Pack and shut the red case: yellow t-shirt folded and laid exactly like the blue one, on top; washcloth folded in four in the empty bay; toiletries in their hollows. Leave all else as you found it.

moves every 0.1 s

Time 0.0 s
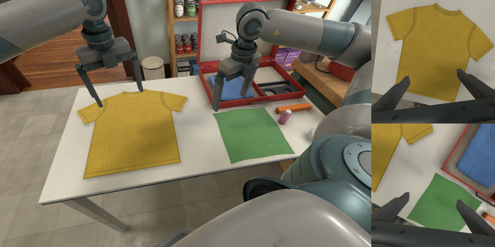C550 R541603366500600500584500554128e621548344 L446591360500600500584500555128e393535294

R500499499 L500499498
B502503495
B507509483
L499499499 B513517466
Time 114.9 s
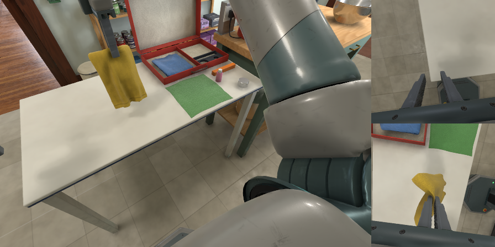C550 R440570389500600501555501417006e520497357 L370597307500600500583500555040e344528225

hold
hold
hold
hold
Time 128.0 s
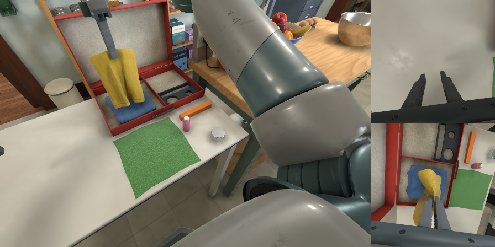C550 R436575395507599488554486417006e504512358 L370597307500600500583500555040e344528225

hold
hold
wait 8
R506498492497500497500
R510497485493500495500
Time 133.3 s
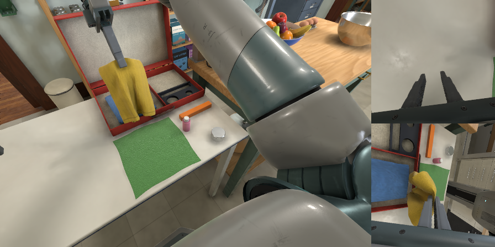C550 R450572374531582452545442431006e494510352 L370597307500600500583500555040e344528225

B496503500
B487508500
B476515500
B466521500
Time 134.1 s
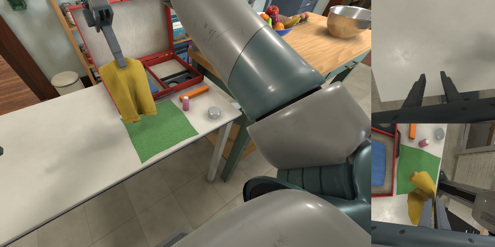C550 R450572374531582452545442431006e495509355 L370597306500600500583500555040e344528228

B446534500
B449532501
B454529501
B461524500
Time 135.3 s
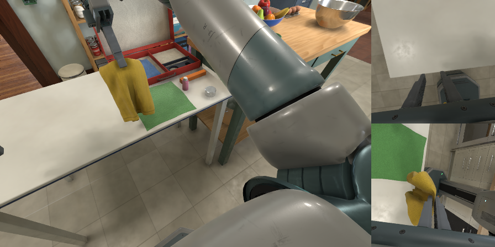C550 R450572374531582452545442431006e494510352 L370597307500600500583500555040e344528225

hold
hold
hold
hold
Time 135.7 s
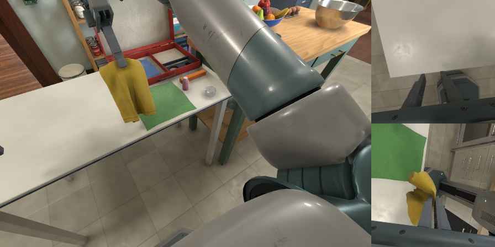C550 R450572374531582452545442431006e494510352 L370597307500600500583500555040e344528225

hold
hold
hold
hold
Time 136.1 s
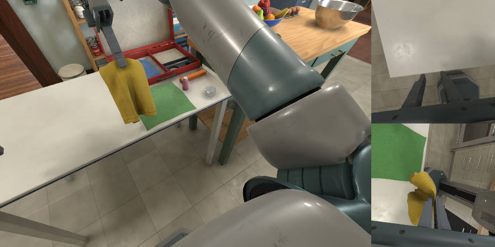C550 R450572374531582452545442431006e494510352 L370597307500600500583500555040e344528225

hold
hold
hold
hold
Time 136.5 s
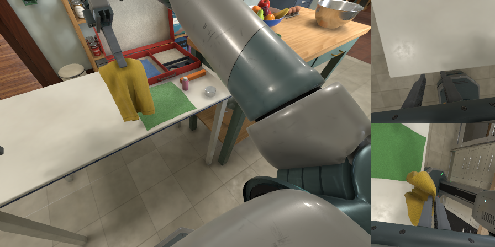C550 R450572374531582452545442431006e494510352 L370597307500600500583500555040e344528225

hold
hold
hold
hold
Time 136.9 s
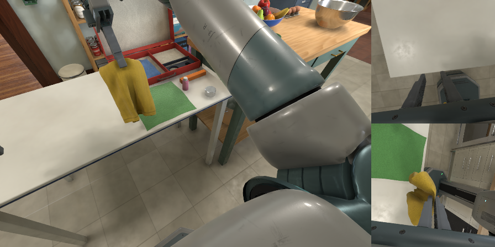C550 R450572374531582452545442431006e494510352 L370597307500600500583500555040e344528225

hold
hold
hold
hold
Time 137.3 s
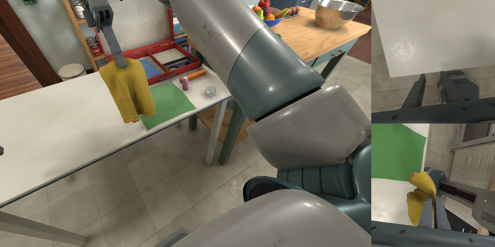C550 R450572374531582452545442431006e494510352 L370597307500600500583500555040e344528225

hold
hold
hold
hold
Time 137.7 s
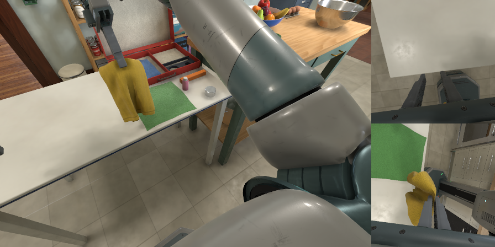C550 R450572374531582452545442431006e494510352 L370597307500600500583500555040e344528225

hold
hold
hold
hold
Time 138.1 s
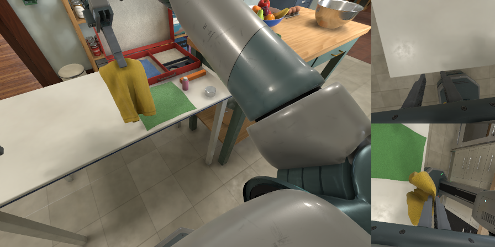C550 R450572374531582452545442431006e494510352 L370597307500600500583500555040e344528225

hold
hold
hold
hold
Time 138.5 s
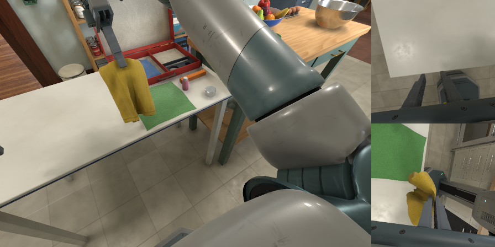C550 R450572374531582452545442431006e494510352 L370597307500600500583500555040e344528225

hold
hold
hold
hold
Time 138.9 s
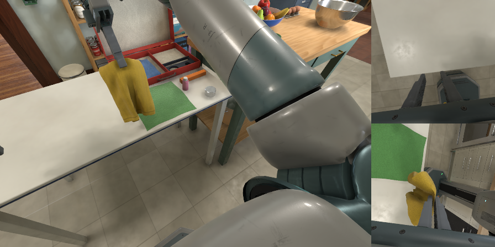C550 R450572374531582452545442431006e494510352 L370597307500600500583500555040e344528225

hold
hold
hold
hold
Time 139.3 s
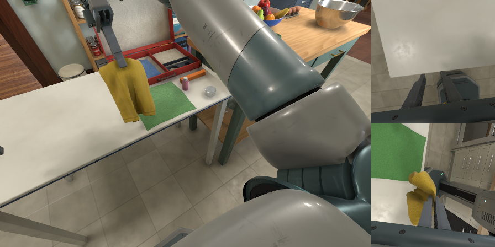C550 R450572374531582452545442431006e494510352 L370597307500600500583500555040e344528225

hold
hold
hold
hold
hold
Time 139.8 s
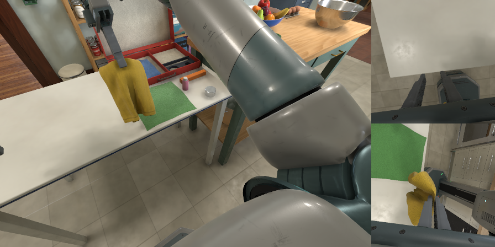C550 R450572374531582452545442431006e494510352 L370597307500600500583500555040e344528225

hold
hold
R489500503504500503500e491511499
R476500506508500505500e485515496
R465500509512500508500e480517496
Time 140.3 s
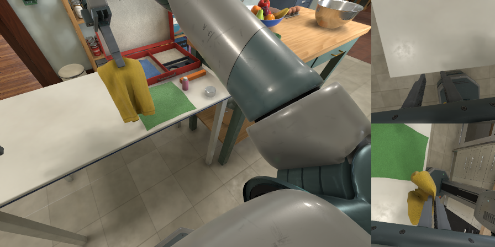C550 R446572375530584454546446430006e493511352 L370597307500600500583500555040e344528225

R461500510513500508500e479518492
R461501510513501509500e478515490
R462502509513501509500e479512489
R462503509513500509500e481510488
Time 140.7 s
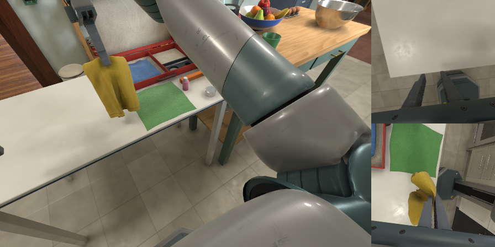C550 R434573379522592467550460423006e488514349 L370597307500600500583500555040e344528225

R463503508514500509500e482507489
R463504508514500509500e484505488
R464504508514501509500e487502488
R464504507514500510500e488499491
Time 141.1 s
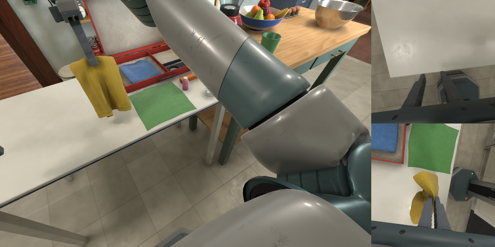C550 R421574382513597481552477418006e483515346 L370597307500600500583500555040e344528225

R465506507513500509500e489501489
R464511507512500509500e484510490
R463516507511500508500e479519489
R465523506510500507500
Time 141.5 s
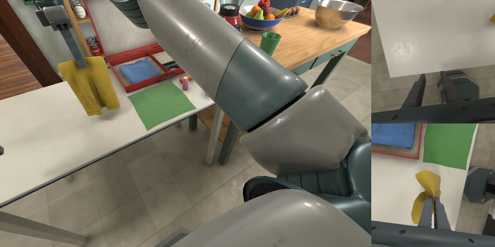C550 R409577384504600494554493416006e479515343 L370597307500600500583500555040e344528225

R471527504510500507500
R484528498509500506500
R498526490508500505500
R509524481506500505500
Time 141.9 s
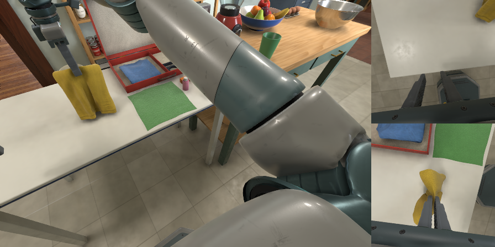C550 R402586385498600504554504416006e481516344 L370597307500600500583500555040e345528225

R516523475506500505500
R518523472506500505500e534480516
R519522471507500505500e531483514
R519522471507500506500
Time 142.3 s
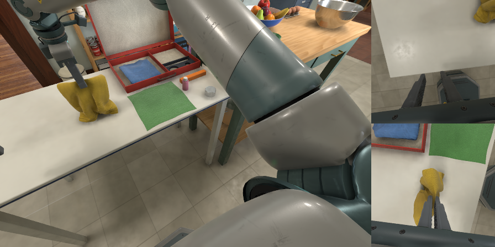C550 R406594377493599512553514416006e492508349 L370597307500600500583500555040e344528225

R519521471508500506500
R520522471508500506500e520489506
R520522471508500506500e516494506
R520523471509500506500e515501509
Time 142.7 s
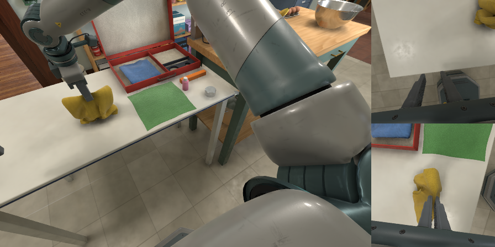C549 R411600370488597520552523418006e500502351 L370597307500600500583500555040e344528225

R519524472510500507500e511502507
R519525471510500507500e507508508
R519526471510500507500e503509506
R519525471510500508500e497508503
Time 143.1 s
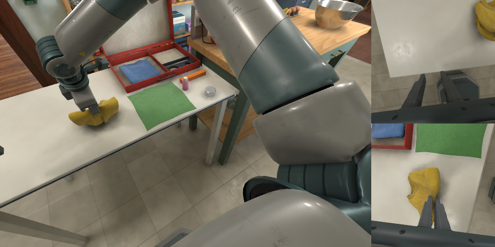C549 R418609360480593532550538422006e503503353 L370597307500600500583500555040e344528225

R519525472511500508500e491507499
R518523472511499508500
R518522472511500507500
R517521474510500507500
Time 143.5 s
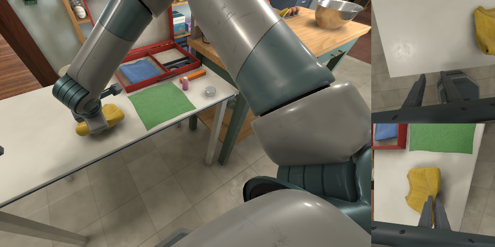C549 R423617351473586543546551427006e500505353 L370597307500600500583500555040e344528225

R517521475510500507500
R516520476511500507500
R516518476511500507500
R515516478510500507500e472527492
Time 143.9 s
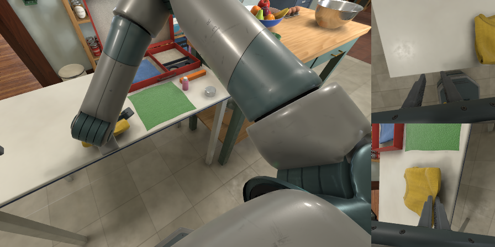C549 R428624343467578553542562434006e492512352 L370597307500600500583500555040e344528225

R514514479510500506500e472526491
R513513480509500506500e472526489
R513512481509500506500e472528488
R513511482509500506500e472528487
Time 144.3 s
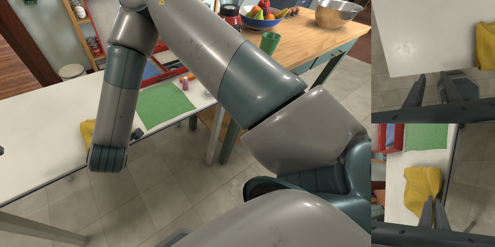C549 R432629337462570560538571441006e484520349 L370597307500600500583500555040e344528226

R511508484509500506500
R509505488
R505502493
hold
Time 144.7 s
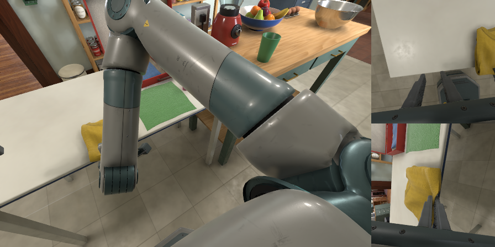C549 R435631333459563565534577447006e477527345 L370597307500600500583500555040e344528226

hold
hold
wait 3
R500499501
hold
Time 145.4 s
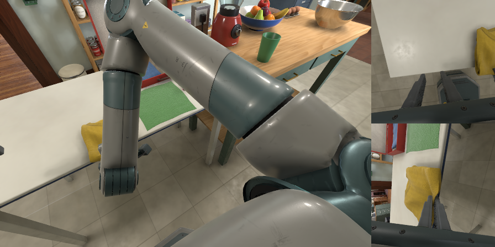C549 R434631333459563566534578447006e477527345 L370597307500600500583500555040e344528226

hold
hold
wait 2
L511501512500500500503
L520503525500500500506
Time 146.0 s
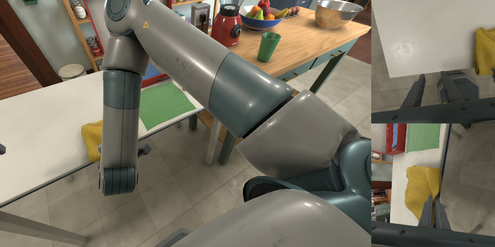C549 R434631333459563566534578447006e477527345 L371597309500600500583500555046e345528226

L528504535
R502500500 L531505540500501500504
L532505540
L532505540500501500503e518500545
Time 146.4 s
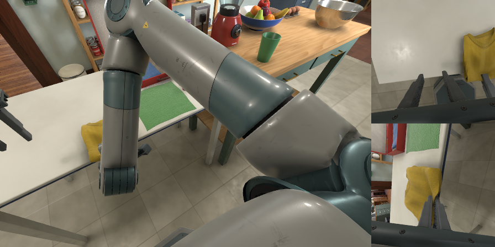C550 R434631333459563566534578447006e477527345 L380599320500600500584500555053e349529240

L531505539e521499547
L531505540501500501503
L532505541
L532505541501500500504
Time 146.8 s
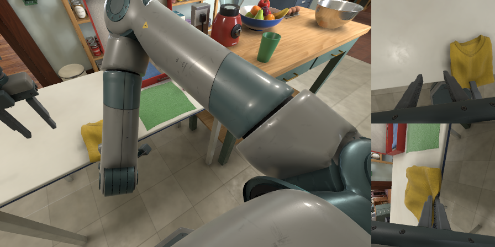C549 R434631333459563566534578447006e476527345 L388601332500600500584500555056e355528254

L532505540
L532505540500501500503
L532505540e530504541
L532505540501501500503
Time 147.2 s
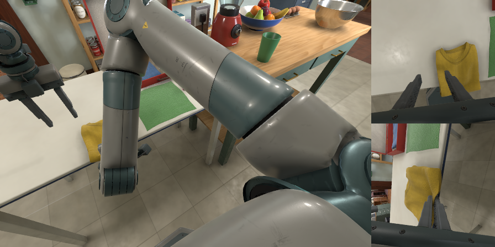C550 R434631333459563566534578447006e476527345 L398603344500600499584500554063e364530267

L532505540
L531505539501500500504
L531505540
L530505538
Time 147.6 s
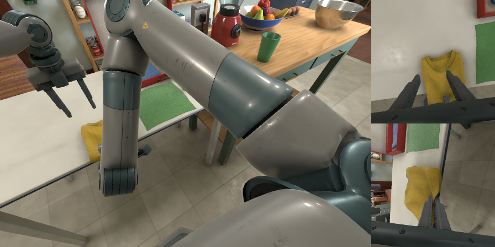C550 R434631333459563566534578447006e476527345 L408605357500600500584500554070e374532279

L522503528
L514502515
hold
hold
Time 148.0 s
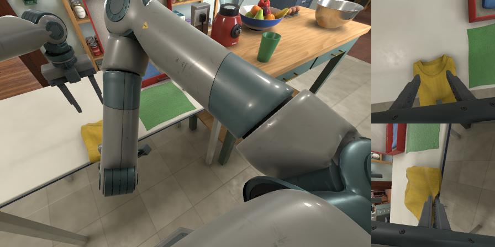C550 R434631333459563566534578447006e476527345 L413606364500600500584500554070e381533285

hold
hold
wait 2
R500499499500500500524 L492501491501505501500e492498493
R500499499500500500540 L484503482503510502503
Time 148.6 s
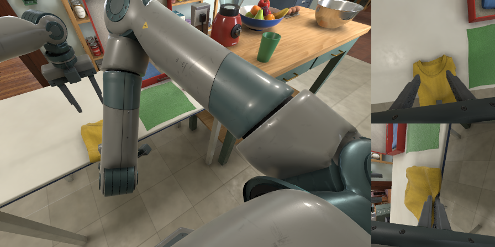C550 R434631333459563566534578447007e476527345 L413606364500600500584500554070e380533285

R500499499500500500540 L478505475504514503500
R501499499500500500527 L476507472505515503504
R502497497 L475507472505515503500
R505494494499500500503 L475507472505515503500
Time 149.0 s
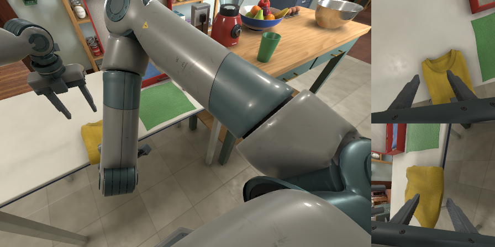C550 R434631333459563565534577447073e476527345 L407608357498600505591500541074e371533276

R508489488 L475507472504516503500
R512484482499500499504 L476507471504516503503e473503467
R516478476498500499500 L475507472504516503500
R518475473e496483490 L475506471505515503500
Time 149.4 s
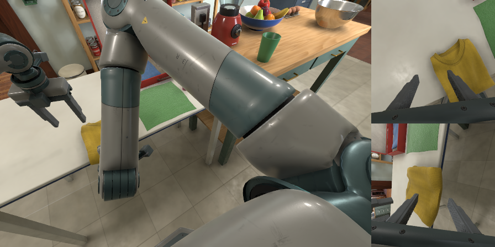C550 R437627328459564565534577446080e476524344 L397611347496599512597502523077e361534265

R515480479499500499500 L475506472505515503500
L475507472505515504503
R505495495 L475507472504516504500
L477507474504515503500
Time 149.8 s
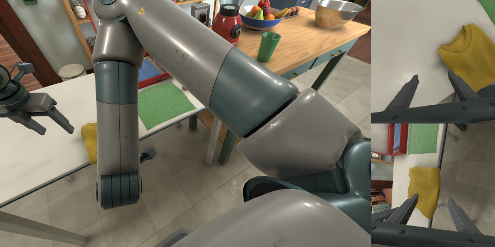C549 R441622323459565564535576445080e475521342 L389613339494598518600504506080e353536252

L484505481503511502500
L492502488
hold
hold
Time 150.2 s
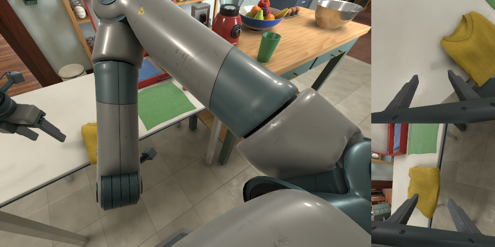C549 R441622323460565564535576445080e475521341 L385615334495598521600506497080e349537245

R501500500
hold
hold
hold
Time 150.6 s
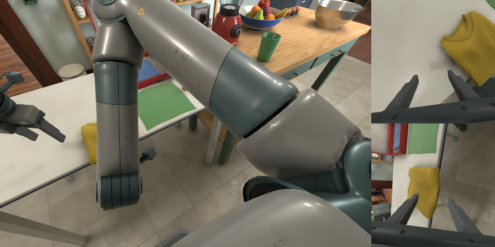C549 R441622323460565564535576445080e475521341 L384615334495598521600506497080e349537245

R501497500 L501496500e501496502
R501490500e502491502 L501490500e501489502
R501481500e502482502 L501481500e501481502
R501472499e503473502 L501472500e501475501
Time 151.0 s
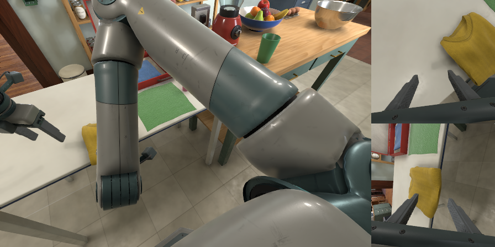C550 R441622323460565564535576445080e475521341 L384614334495598521600506497080e350536245

R502467499e504468502 L502467499e501472501
R502468499e504469502 L502468499e501473501
R502472500e503473502 L502472499e501475501
R501479500e500479502 L501478500e500479502
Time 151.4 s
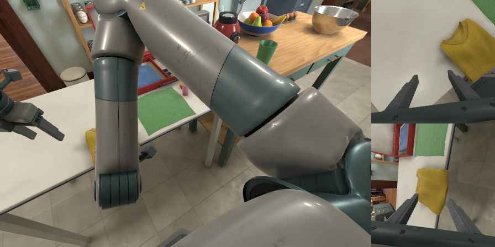C549 R441620323459565564535576445080e476519341 L384612334495598521600506497080e349535245

R501487500e499487502 Le499486502
Re498494501
hold
hold
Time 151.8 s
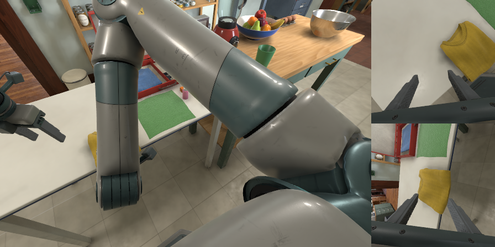C549 R441622323460565564535576445080e475521341 L384615334495598521600506497080e349536245

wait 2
R502499499
R504501499499501499500
R506504499497502498500
R510508499496503496500e506500506
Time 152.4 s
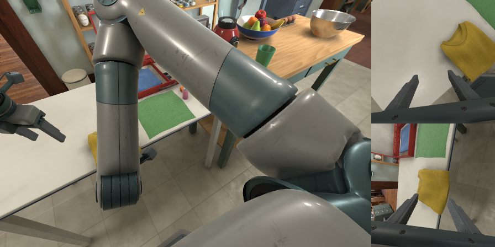C549 R442623323461567563536574443080e475521342 L384615334495598521600506497080e349536245

R515512498494504495500e507500507
R520515497492505493500e509500508
R525518495490507491500e511500511
R529521492487508490500e514501513
